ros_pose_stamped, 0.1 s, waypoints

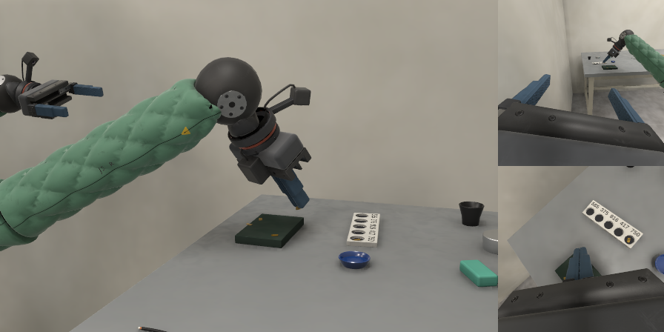R 714 -532 868, 59 4 -81, 6 -100 0, 0. L 573 40 988, 54 -84 -7, -82 -50 -26, 110. Camera 207 -1166 1093, 54 82 -21, 83 -56 -3
right_pose: {position: {x: 0.7142, y: -0.5322, z: 0.8683}, orientation: {x: -0.950, y: -0.029, z: -0.309, w: 0.011}}
right_gripper: {position: 0.0000}
left_pose: {position: {x: 0.5734, y: 0.0397, z: 0.9881}, orientation: {x: 0.590, y: -0.433, z: 0.636, w: 0.245}}
left_gripper: {position: 0.1100}

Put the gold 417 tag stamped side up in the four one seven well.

right_pose: {position: {x: 0.7417, y: -0.5988, z: 0.8683}, orientation: {x: -0.936, y: -0.145, z: -0.316, w: 0.050}}
left_pose: {position: {x: 0.5739, y: 0.0370, z: 0.9881}, orientation: {x: 0.590, y: -0.433, z: 0.636, w: 0.245}}
